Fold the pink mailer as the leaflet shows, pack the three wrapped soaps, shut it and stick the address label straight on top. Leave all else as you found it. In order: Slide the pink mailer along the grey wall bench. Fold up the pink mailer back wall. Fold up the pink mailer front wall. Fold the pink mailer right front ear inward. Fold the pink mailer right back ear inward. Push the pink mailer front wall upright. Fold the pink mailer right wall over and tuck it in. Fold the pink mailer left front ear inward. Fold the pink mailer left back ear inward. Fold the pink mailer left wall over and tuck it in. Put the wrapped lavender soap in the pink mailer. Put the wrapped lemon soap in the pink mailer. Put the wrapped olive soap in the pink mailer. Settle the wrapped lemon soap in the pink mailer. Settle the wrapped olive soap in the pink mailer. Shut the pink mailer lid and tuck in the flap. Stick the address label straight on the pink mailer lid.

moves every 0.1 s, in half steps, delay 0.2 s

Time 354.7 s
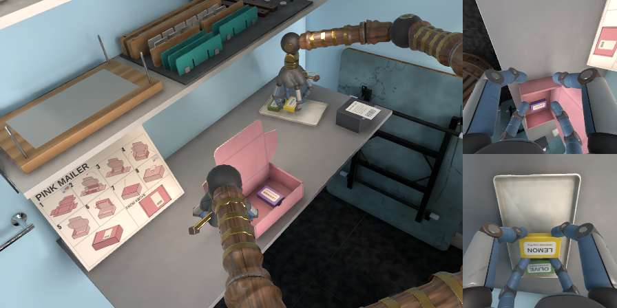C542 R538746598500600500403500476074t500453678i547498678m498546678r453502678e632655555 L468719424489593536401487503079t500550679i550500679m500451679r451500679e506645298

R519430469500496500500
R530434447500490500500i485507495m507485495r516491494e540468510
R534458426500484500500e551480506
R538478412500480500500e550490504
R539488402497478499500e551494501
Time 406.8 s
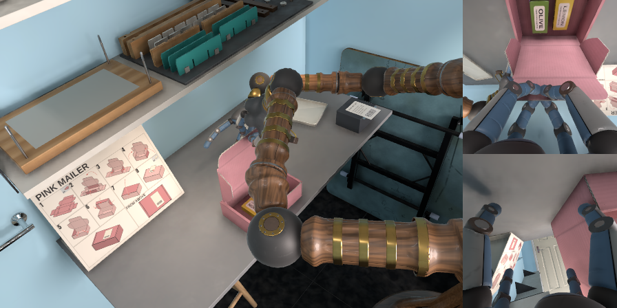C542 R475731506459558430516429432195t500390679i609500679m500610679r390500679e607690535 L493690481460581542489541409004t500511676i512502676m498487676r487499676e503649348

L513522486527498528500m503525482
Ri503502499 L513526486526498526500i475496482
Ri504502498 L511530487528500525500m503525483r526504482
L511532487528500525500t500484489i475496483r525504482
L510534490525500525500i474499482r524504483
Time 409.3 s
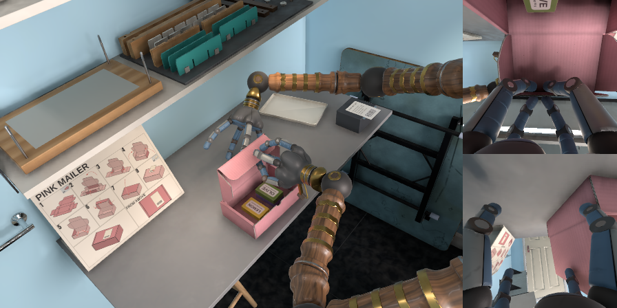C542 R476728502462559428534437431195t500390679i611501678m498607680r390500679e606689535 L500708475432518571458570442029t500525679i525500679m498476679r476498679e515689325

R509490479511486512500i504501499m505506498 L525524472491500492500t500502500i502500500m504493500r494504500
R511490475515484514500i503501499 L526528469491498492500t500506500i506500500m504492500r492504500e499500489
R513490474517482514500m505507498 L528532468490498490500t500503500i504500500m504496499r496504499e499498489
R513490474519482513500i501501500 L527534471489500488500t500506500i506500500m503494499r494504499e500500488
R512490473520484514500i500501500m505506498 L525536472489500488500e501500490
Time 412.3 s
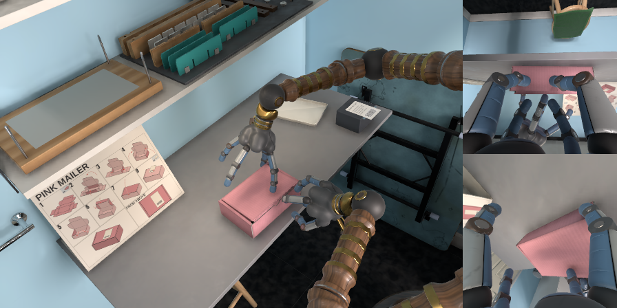C542 R485730480462590479576518437195t500390679i611501679m500610679r390500679e605675542 L524737448444559558478557421060t500540679i539500679m500460679r460500679e517691313

L505480476493500492500
R498494501500500500500i499500500 L504482475494500494500
R495482503498500497500m501498501 L504482475493500495500
R492460507498502497500m500499501 L504482475492500493500
R490442510e485464506 L505482476494500494500
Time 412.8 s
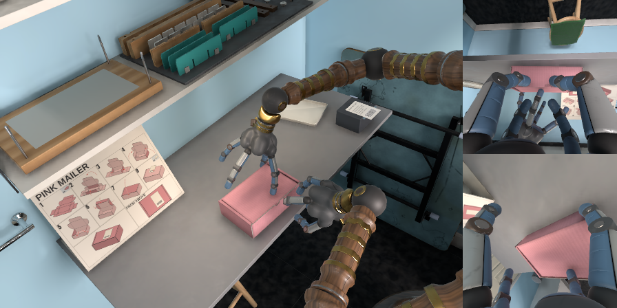C542 R484730480461590480576519437195t500390679i610501679m500610678r390500679e604674542 L525733441448566554481554418060t500540679i539500679m500460679r460500679e515686309

R494456506e489472504 L505488484496498497500
R500482500m500501500e493492499
R501498497e496504497 L502500499500500500500
Re495498498
R501498497
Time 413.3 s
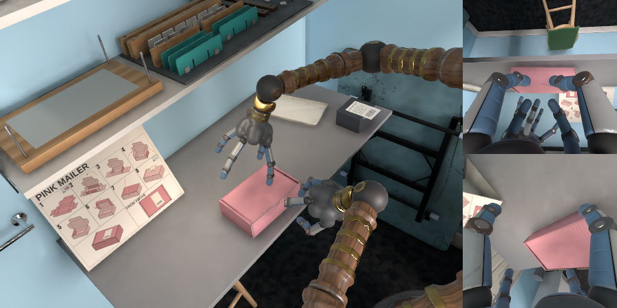C542 R483722482461590480575518437195t500390679i609501679m500610679r390500679e602669543 L526730437450569551484551415060t500540679i539500679m500460679r460500679e515684308

hold
hold
hold
R502498499 L502498499
R503498501 L503498501
hold
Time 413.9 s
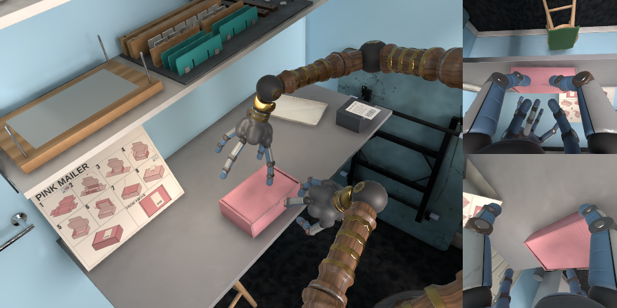C542 R483722482461590480575518437195t500390679i609501679m500610679r390500679e602669543 L525730437450569552483551415060t500540679i539500679m500460679r460500679e515684308

hold
R503498496
hold
hold
R497498495 L500500496 B500501498
R493498492500498500500 L497500495500498500500 B499502496
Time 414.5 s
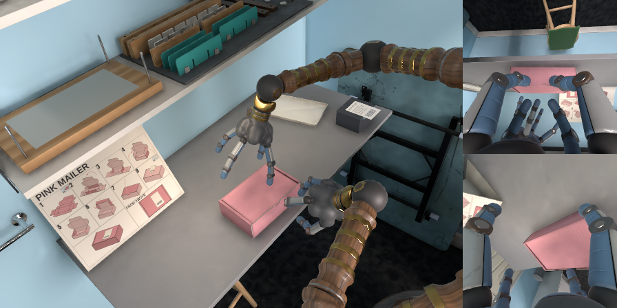C542 R483722482461590480575518437195t500390679i609501679m500610679r390500679e603669543 L526730438450569552483551415060t500540679i539500679m500460679r460500679e515684309

R491498489500496500500 L496498493 B498504494
R489498488 L494498494500496500500 B497505492
R485496486501496502500 L493498492500496500500 B497506489
R482496485501494502500 L491498492500494500500 B497507487
R479498482500494500500 L488498491500494500500 B497509486
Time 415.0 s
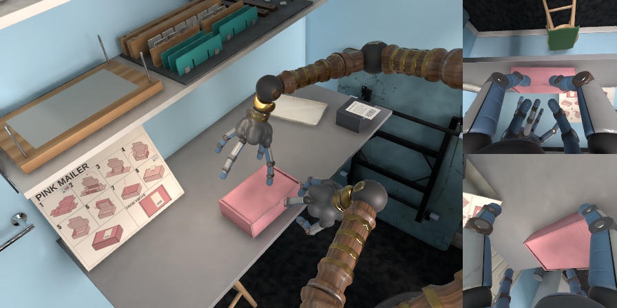C542 R483722482461590480575518437195t500390679i609501679m500610679r390500679e604668541 L526730438450570551483551415060t500540679i539500679m500460679r460500679e513684309

R477500479500494500500 L485500490500494500500 B496509484
R473498476500494500500i500499500 L484500488500492500500 B495510482
R473496476500492500500 L484498488500492500500e500496496 B495511481
R473496476500492500500 L484498488500492500500e499496494 B495512480
R469498474501492502500 L480498486500492500500e501500490 B494512479
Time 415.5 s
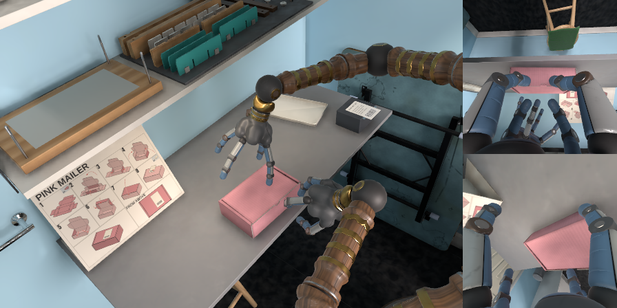C542 R482722482462590479576517437195t500390679i609500679m500610679r390500679e606667534 L526730438450570551484551415060t500540679i539500679m500460679r460500679e510684311

R466500473501492502500 L480498486500490500500e502504492 B494513478
R466498473501492502500 L481498487501490502500e501500493 B494513477
R465496471500490500500 L481500487501490502500 B494513476
R465496471498490501500 L479500487500490500500 B494514476
R465498471499492503500 L481498487500492500500 B494514477
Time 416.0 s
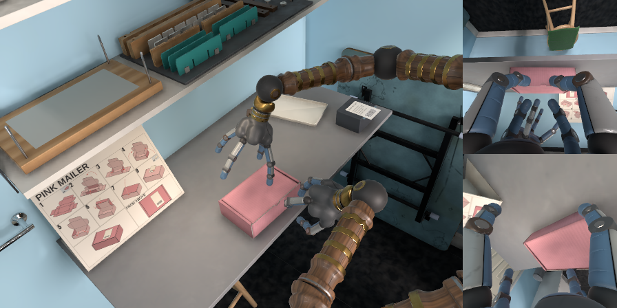C542 R483722482462590479576518437195t500390679i609500679m500610679r390500679e610666525 L526730438450569551484551415060t500540679i539500679m500460679r460500679e506685314

R464500472501492502500 L480498486500492500500 B494513477
R465498471500490500500 L480498486500490500500 B494513477
R467496475500490500500e456488479 L481498487500490500500 B495513477
R469498474501492502500 L482498489500492500500 B495513478
R470498475501494502500 L482500489500492500500 B495512480
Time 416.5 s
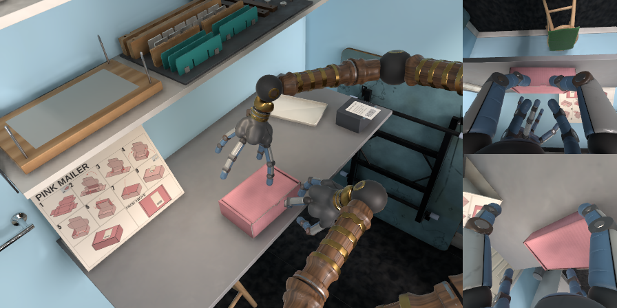C542 R483722482462590479576517437195t500390679i609500679m500610679r390500679e612664515 L526730437450570551484551415060t500540679i539500679m500460679r460500679e501686316

R473498476500494500500 L484500488501492502500 B495511481
R475496480500494500500 L485498490501492502500 B495510482
R476498481501494502500 L486498492500492500500 B495509483
R480498484501494502500 L489498492500494500500 B496509485
R484498484500494500500 L492498493500496500500 B497508487
